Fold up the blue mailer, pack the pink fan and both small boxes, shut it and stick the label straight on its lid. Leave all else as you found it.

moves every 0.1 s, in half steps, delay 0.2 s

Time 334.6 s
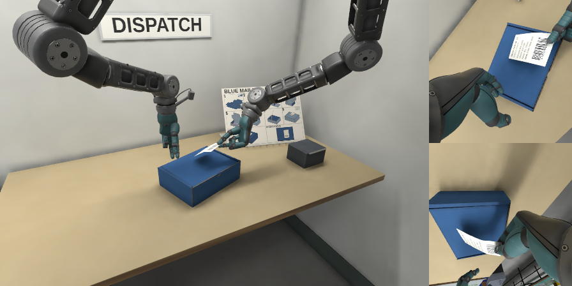C526 R504602461409524466535588468000t515540624i517550625m506545563r490543556e613521460 L468600439513576437515436425050t515485624i523421625m506421625r490460566e422509380

L500500500500500500500
hold
R500500500498502502500 L502502502
R498502500491506502500 L503504507
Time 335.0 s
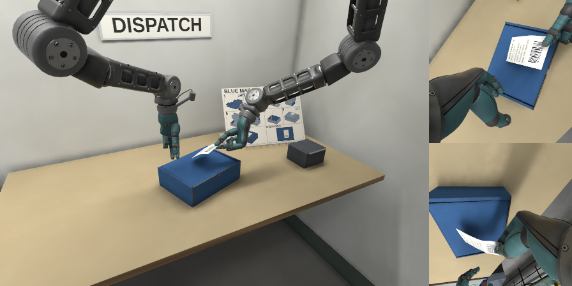C526 R503603460409524466535588468000t515540624i517550625m506545563r490543556e612521460 L468600439512577437515436425050t515485624i523421625m506421625r490460566e422509380

R497504497485508505500 L506504511
R495506495482510506500 L505506515
R497512495485510505500 L506506520
R498524498491506502500 L508506520
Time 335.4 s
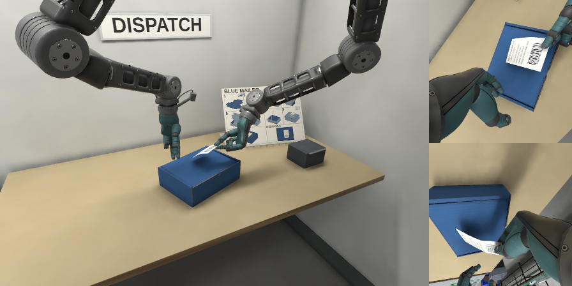C526 R503603459406518469530586458000t515540624i517550625m506545563r490543556e611523457 L469601441512577437515436425050t515485624i523421625m506421625r490460566e423511381

R498534500494502499500 L508508520
R500536502495500495500 L508508520
R500532502494500491500 L508506520
R500528502488500487500 L506506520
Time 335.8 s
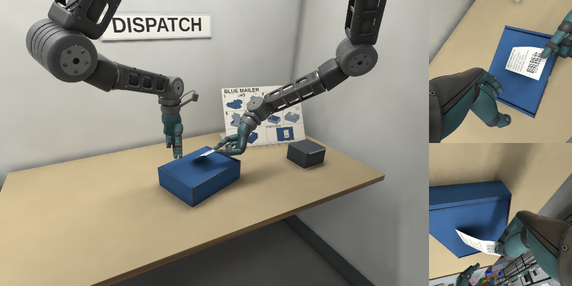C526 R502609459406516471529583452000t515540624i517550625m506545563r490543556e606524456 L471602445512577437515436425050t515485624i523421625m506421625r490460566e426514385

R497520503485500483500 L506506518
R497512503482500480500 L506506518
R497508503482500480500 L506508520
R497506503482500480500 L508508520
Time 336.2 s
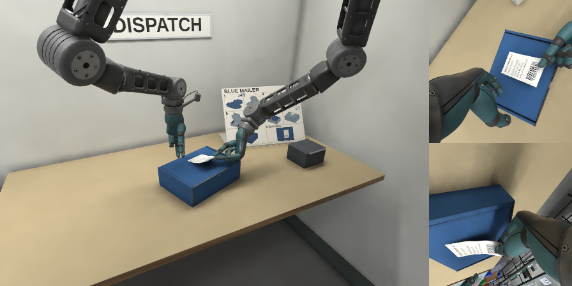C526 R502614459408523469537575445000t515540624i517550625m506545563r490543556e599525458 L472603449512577437515436425050t515485624i523421625m506421625r490460566e428516388

R495506503482500480500 L508508518
R495506503479498481500 L506506518
R495504505483498482500 L505506515
R495502503488500487500 L503504513
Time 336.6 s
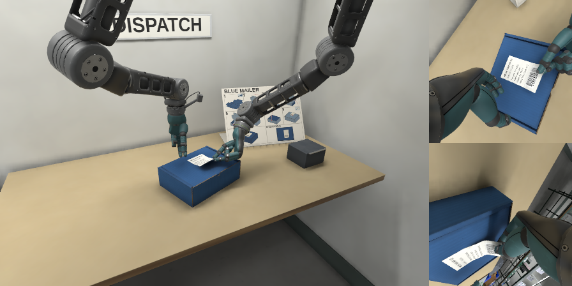C526 R502616460412532465547560435000t515540624i517550625m506545563r490543556e590524462 L474605453512577437515436425050t515485624i523421625m506421625r490460566e431519391

R500502502491500492500 L504502509
hold
hold
hold
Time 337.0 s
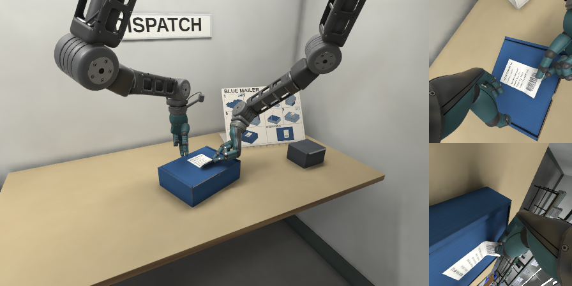C526 R501617460415536462552550431000t515541624i517550625m506545563r490543556e585523463 L475606455512577437515436425050t515485624i523421625m506421625r490460566e432519393

R500500502500498500500
R502500502500496500500
R501498504500494500500
R503500505500494500500 L500500500
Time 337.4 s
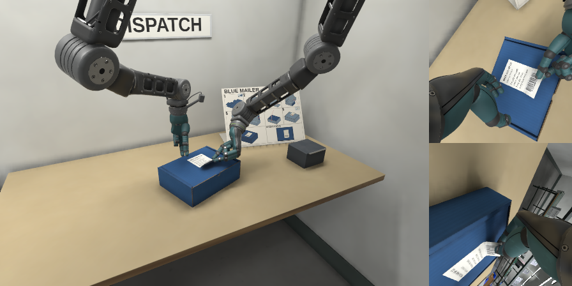C526 R501617461415536461553550431000t515541624i517550625m506545563r490543556e584523463 L475606455512577437515436425050t515485624i523421625m506421625r490460566e432519393

hold
hold
hold
L505504503506504499500
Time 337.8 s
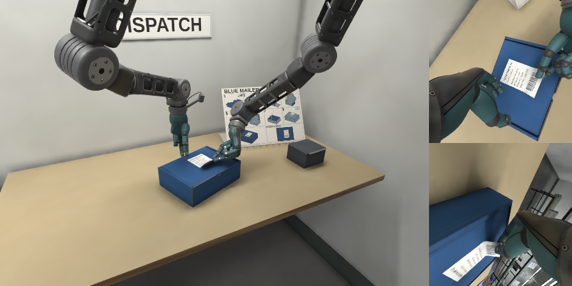C526 R501617461417536458555550433000t515541624i517550625m506545563r490543556e582522464 L474606455512577437515436425050t515485624i523421625m506421625r490460566e432519393

L513508507514510501500
L520512510522514503500
Rt504516494i503483493 L524514513528516502500
L526516514530518502500
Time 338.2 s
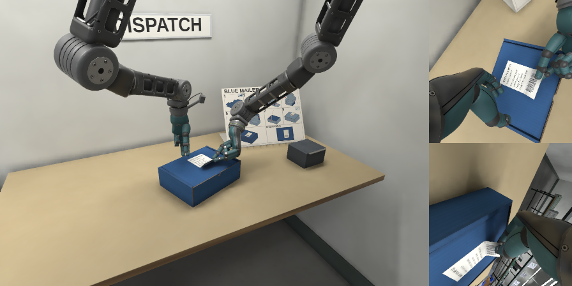C526 R501617461417536458555550433000t515541624i517550625m506545563r490543556e582522464 L476607456509581442511441420050t515485624i523421625m506421625r490460566e432519391

L526516512530518502500
L524520511530516502500
L520526510528516502500
L515526505523512499500
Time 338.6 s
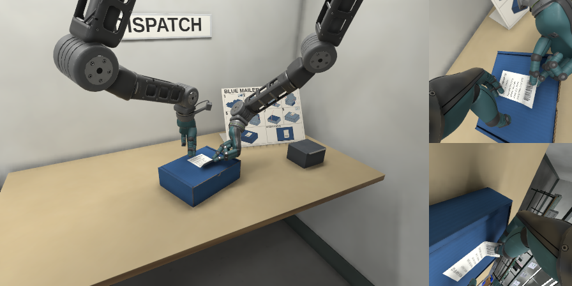C526 R501617461417536458555550433000t515540624i517549625m506545563r490543556e582522464 L482612460500593464500464407050t515485624i523421625m506421625r490460566e434519388

L508520502516508499500
L504512501508506500500
hold
hold
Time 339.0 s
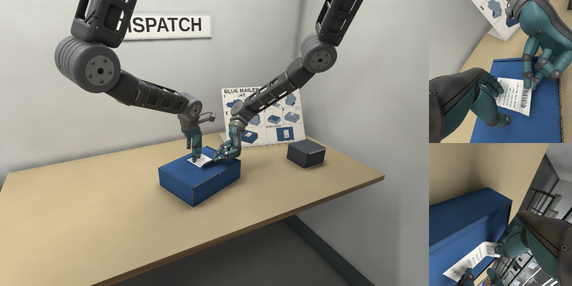C526 R501617461416536458555550433000t515540624i517549625m506545563r490543556e582522464 L484616461498597475494475403050t515485624i523421625m506421625r490460566e435520386

hold
hold
L500502500
L500506500
